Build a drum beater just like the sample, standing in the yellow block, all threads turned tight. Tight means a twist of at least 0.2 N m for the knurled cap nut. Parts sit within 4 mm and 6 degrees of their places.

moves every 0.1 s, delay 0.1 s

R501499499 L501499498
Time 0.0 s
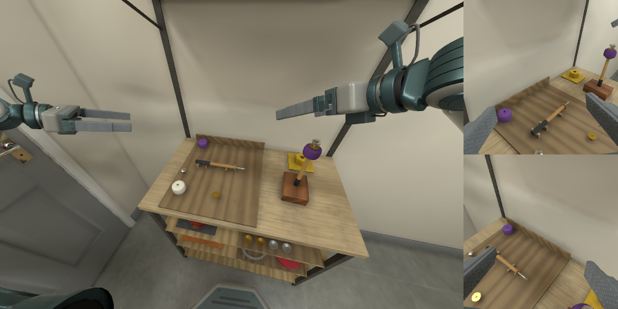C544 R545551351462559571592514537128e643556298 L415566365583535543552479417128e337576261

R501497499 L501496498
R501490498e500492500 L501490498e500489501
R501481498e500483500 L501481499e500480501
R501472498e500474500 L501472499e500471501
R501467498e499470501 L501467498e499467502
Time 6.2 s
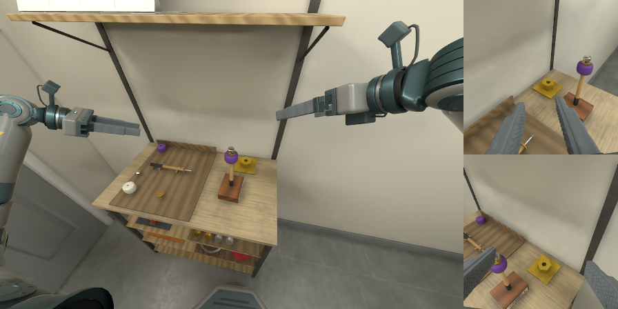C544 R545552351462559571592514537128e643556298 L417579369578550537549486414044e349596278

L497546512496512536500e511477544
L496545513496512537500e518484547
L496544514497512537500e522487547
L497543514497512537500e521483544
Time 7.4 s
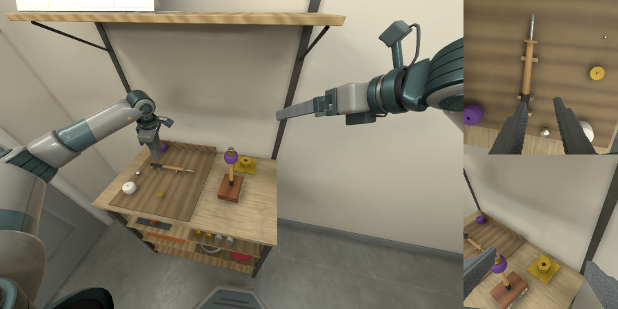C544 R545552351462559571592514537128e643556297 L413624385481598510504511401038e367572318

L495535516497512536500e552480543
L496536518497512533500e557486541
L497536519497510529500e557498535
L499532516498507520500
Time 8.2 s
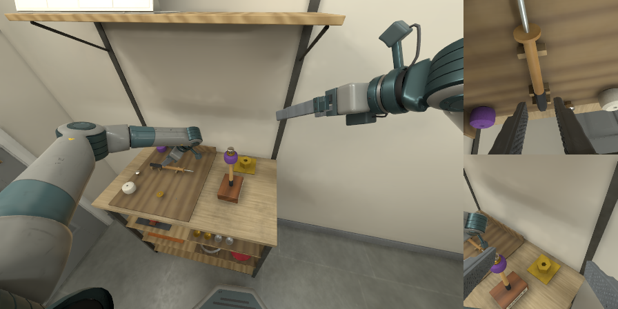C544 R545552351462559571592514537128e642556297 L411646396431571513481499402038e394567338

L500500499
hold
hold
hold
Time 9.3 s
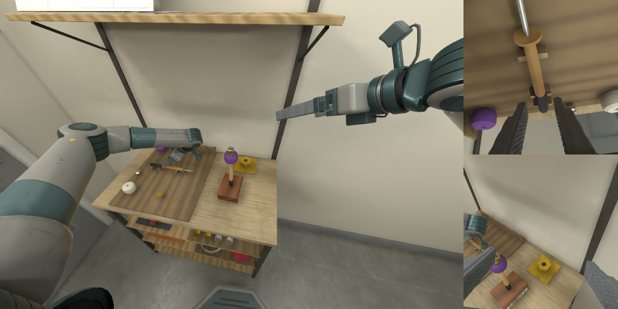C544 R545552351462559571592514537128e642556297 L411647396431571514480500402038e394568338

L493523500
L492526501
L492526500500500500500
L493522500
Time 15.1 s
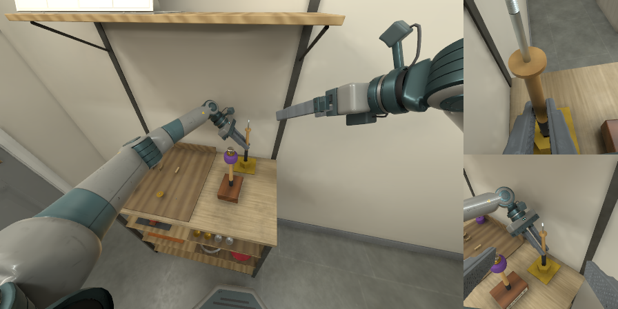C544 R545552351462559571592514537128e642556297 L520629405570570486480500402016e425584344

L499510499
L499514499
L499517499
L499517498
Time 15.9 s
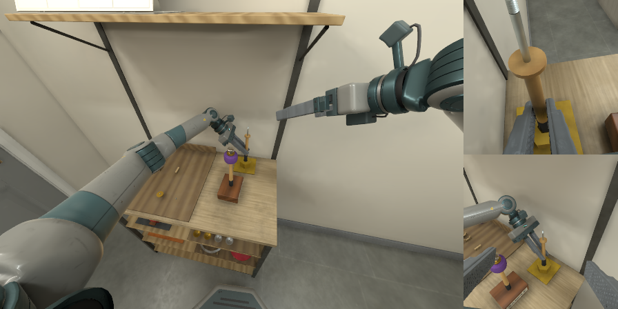C544 R545552351462559571592514537128e642556297 L520638405570570486480500402016e427588342

hold
hold
L499498498500500500526
hold
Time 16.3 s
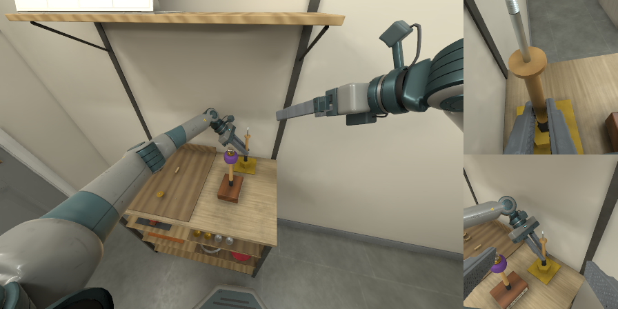C544 R545552351462559571592514537128e642556297 L520639405570570486480500402016e427588342

hold
L499499499
hold
hold
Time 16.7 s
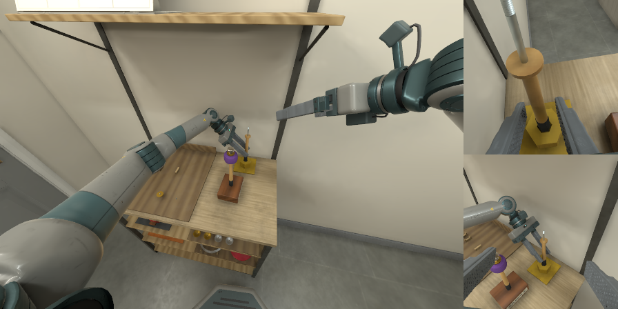C544 R545552351462559571592514537128e642556297 L520639405570570486480500402042e427588343

hold
L492496500500500500536
L483494502
L470490504
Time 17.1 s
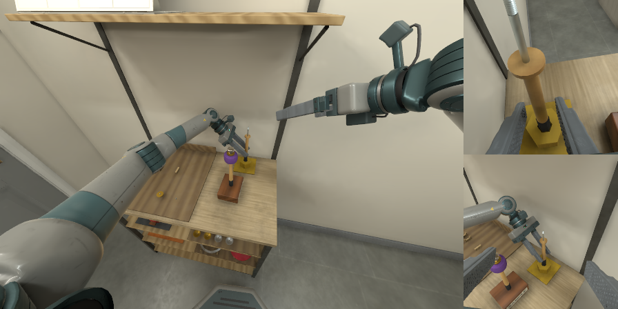C544 R545552351462559571592514537128e642556297 L520639405570570486480500402050e427588343

L460487504
L451485502500499500500
L446484499500496499500
L441483497501491498500
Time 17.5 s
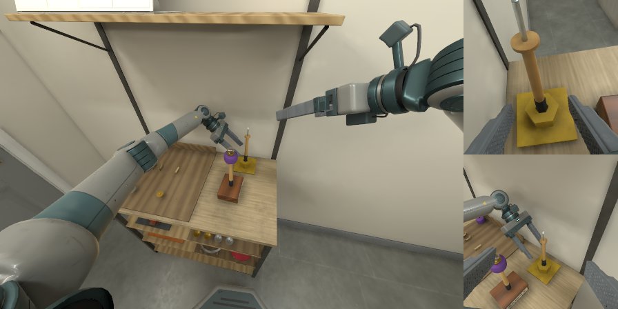C544 R545552351462559571592514537128e642556297 L508635407570570486480500402078e419586342

L438482496501486498500
L435481496501482497500
L435481496501479496500
L434484497502477496500
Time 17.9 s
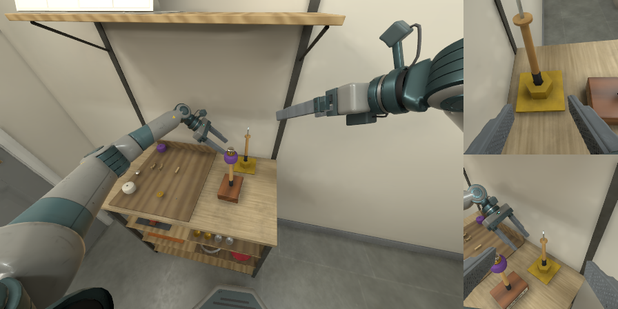C544 R545552351462559571592514537128e642556297 L488630406572569497494502400078e397587334

L434487500502477496500
L433493503502478496500
L432498507501479496500
L433503510501480496500
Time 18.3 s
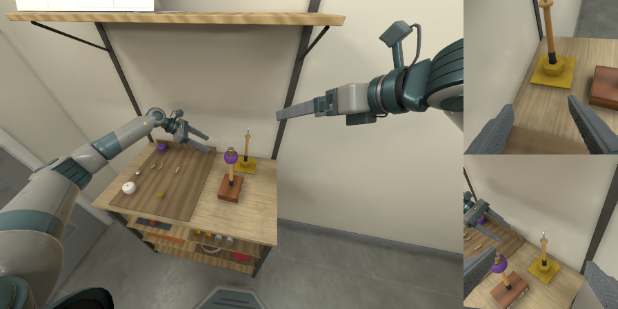C544 R545552351462559571592514537128e643556297 L466625407573566518521504402078e375587320

L433507513502480496500
L433510516502477496500
L433513518503473496500
L434515520503470496500
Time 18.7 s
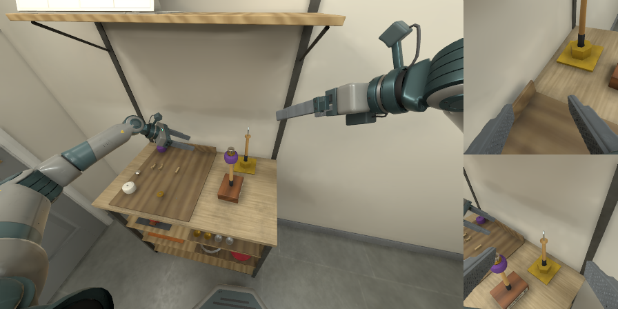C544 R545552351462559571592514537128e643556297 L443628411569562537544504410078e362586308

L434517521503469495500
L434519522503470495500
L435521522503471496500e489499484
L436522523502472496500
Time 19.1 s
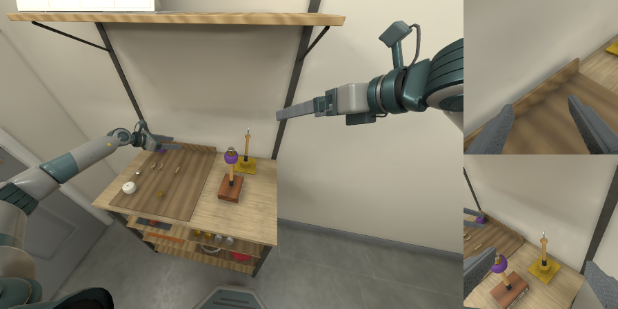C544 R545552351462559571592514537128e643556297 L421633419555557560573503431078e355586298

L438523522502475496500
L441523522502480497500
L446523520502485498500
L457519515
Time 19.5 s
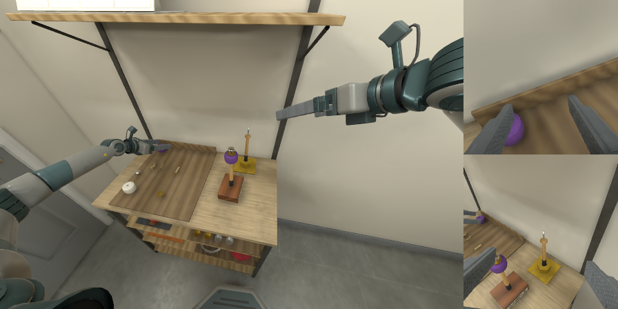C544 R545552351462559571592514537128e643556297 L399641427538554575589500455078e353587295

L469514511501495500500
L483507505
L493503502
L498499500500499501500
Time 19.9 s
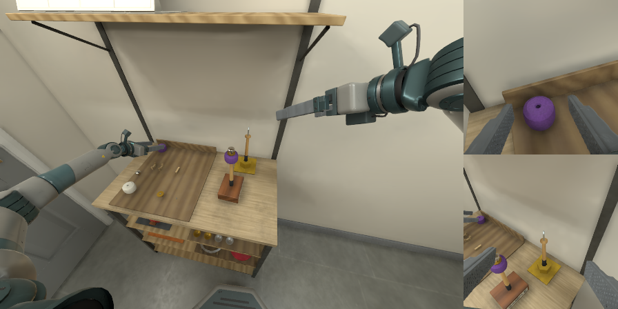C544 R545552351462559571592514537128e643556297 L387647431532553579593499462078e356591296

hold
hold
hold
hold
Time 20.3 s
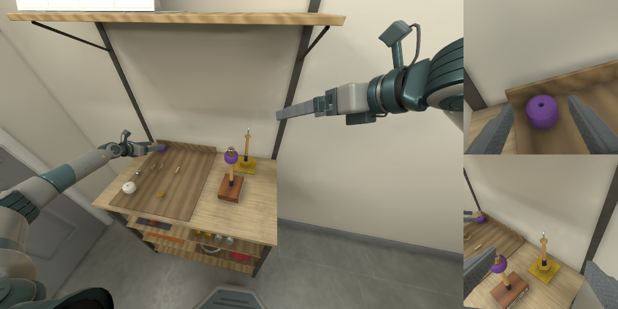C544 R545551351462559571592514537128e643556297 L387647432531553579593500463078e356591296

hold
hold
L502498499
hold
hold
L502498499
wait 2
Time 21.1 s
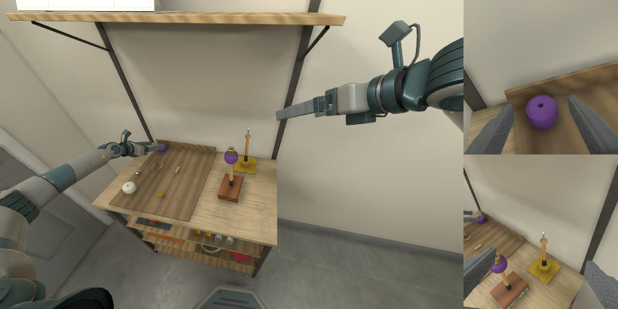C544 R545551351462559571592514537128e643556297 L387647432531553579593500463078e356591296

hold
L502503502
L503508505
L504514509
L506517512
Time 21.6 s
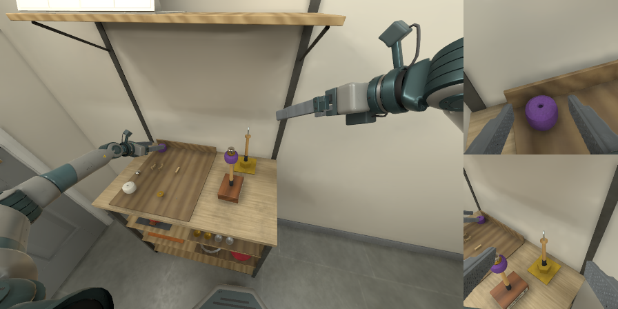C544 R545551351462559571592514537128e643556297 L387648433531553579593500463078e357592297

L506519514
L506520514
L505518513
L504514510
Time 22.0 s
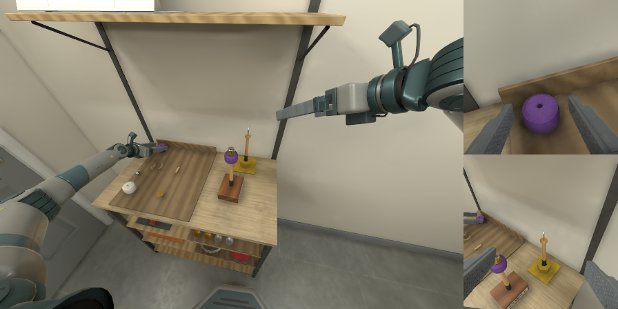C544 R545552351462559571592514537128e643556297 L389655437532553579593500463078e363597301

L503508506
hold
hold
hold
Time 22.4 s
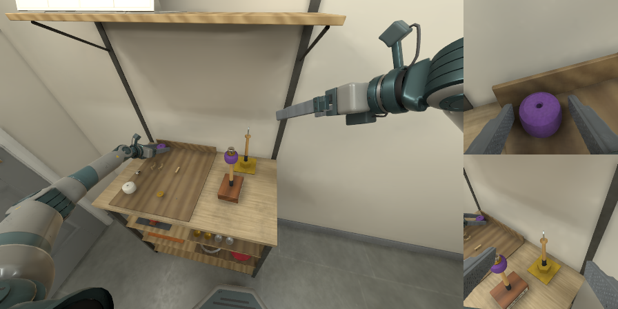C544 R545552351462559571592514537128e643556297 L390659440532553579593500463078e367600304

L501498499500500500467
hold
hold
hold
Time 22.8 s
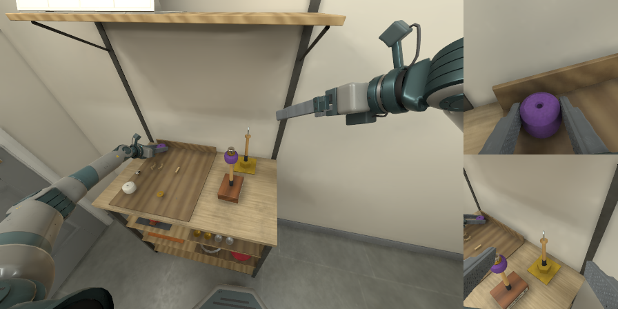C544 R545551351462559571592514537128e643556297 L390659440531553579593500463052e367600305

L501497498
L501489498
L502480498
L510471496
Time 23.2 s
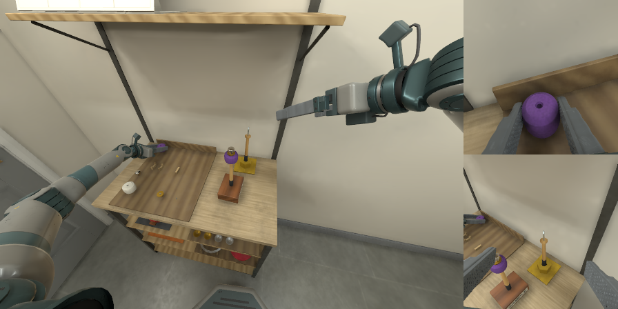C544 R545552351462559571592514537128e643556297 L390658440532553579593500463048e367600304

L521465493500502500500
L538463488500505500500
L550463484500509500500
L560465481500513500500
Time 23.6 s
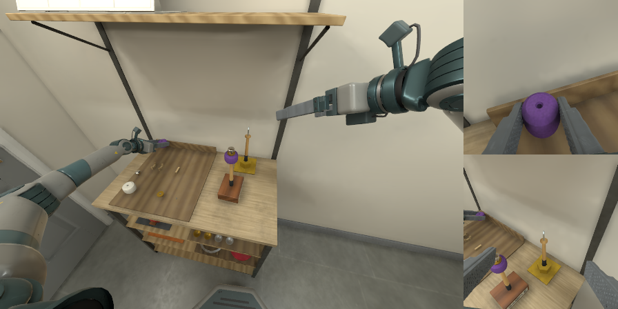C544 R545551351462559571592514537128e643556297 L398647438533553578592500460048e362593303

L565465480500517499500
L566467479500519500500
L567467478500520500500
L567466478500521500500
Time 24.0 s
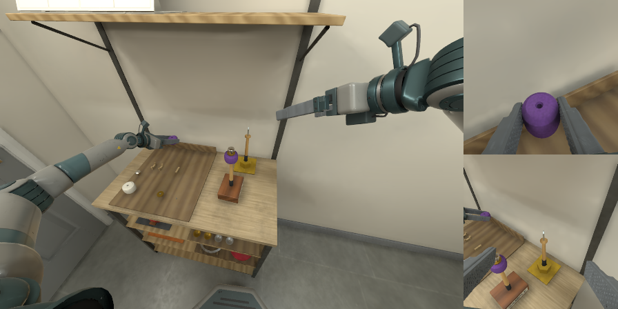C544 R545551351462559571592514537128e643556297 L419636432547553571583500444048e360589303

L567466478500521499500
L566466478500521499500e513494519
L566466478500520499500e516494521
L565467478500520500500
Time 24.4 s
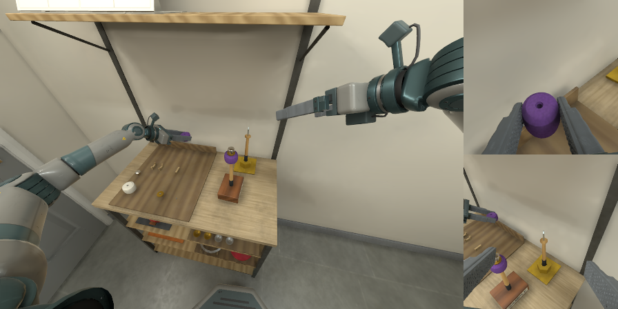C544 R545551351462559571592514537128e643556297 L441625425562553558568500426048e363587308

L565467477500520500500
L565467477500520500500
L564467477500520500500
L564467477500520500500
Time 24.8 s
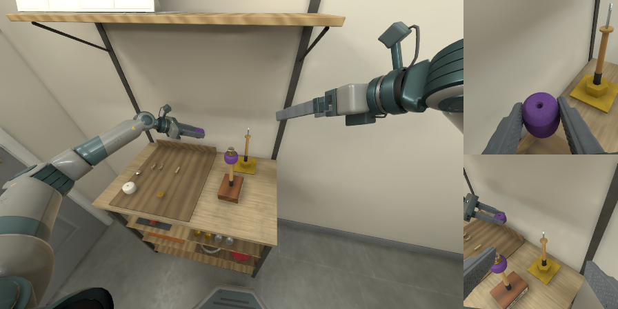C544 R545552351462559571592514537128e643556297 L462615418574553542549500413048e369586315

L563466477500520500500
L563466477500520500500
L562467477500519500500
L560468478500516500500
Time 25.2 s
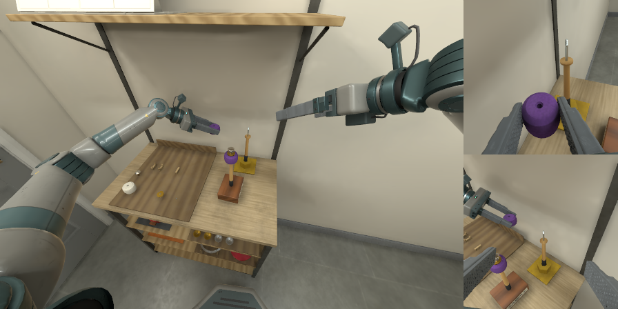C544 R545552351462559571592514537128e643556297 L484604411581553524528500404048e379584325

L556470480500512500500
L545476484500507500500
L532482488
L518489493
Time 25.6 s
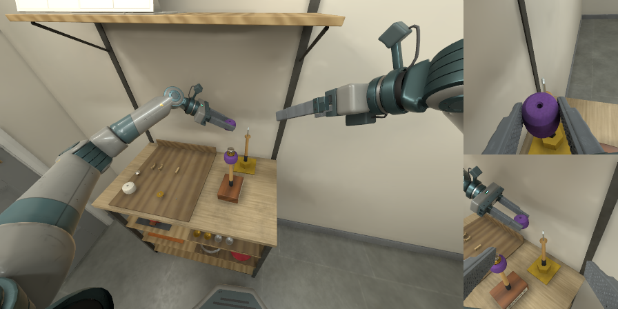C544 R545552351462559571592514537128e642556297 L501595405584553513515500401048e390580333

hold
hold
hold
hold
hold
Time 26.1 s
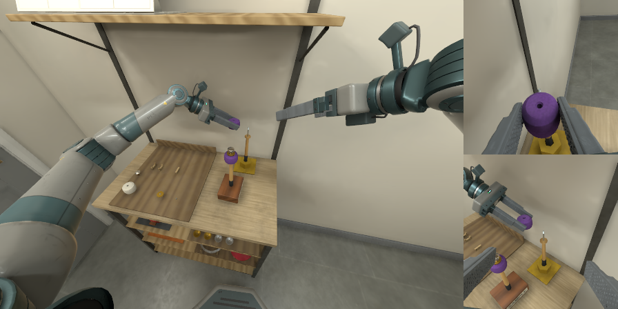C544 R545552351462559571592514537128e642556297 L505594404584553512515500401048e392579335

hold
L499499498
hold
hold
L499499499
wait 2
L504499499
L509498500
L516497501
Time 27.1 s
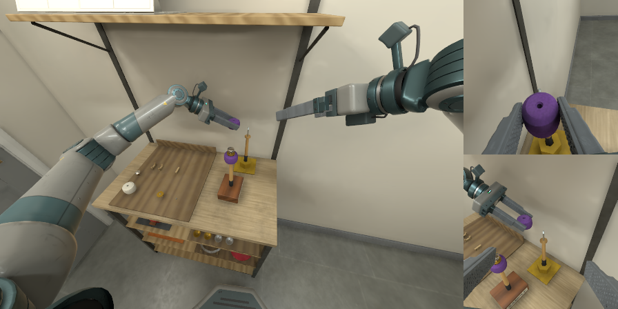C544 R545552351462559571592514537128e642556297 L505594404584553512515500401048e392579335

L522497503
L526497503
L528498503
L526498502500500499500
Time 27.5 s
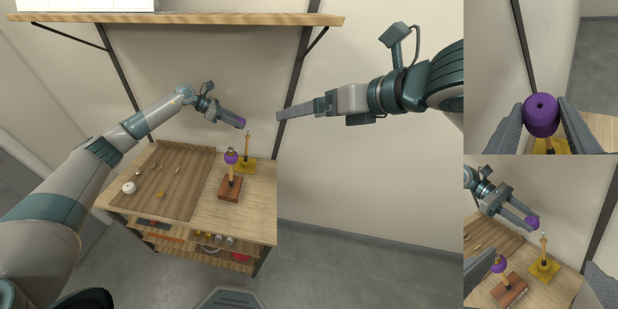C544 R545552351462559571592514537128e642556297 L512593405584553512514500401048e397579337

L524499502
L519499502
L514500501
L508502500
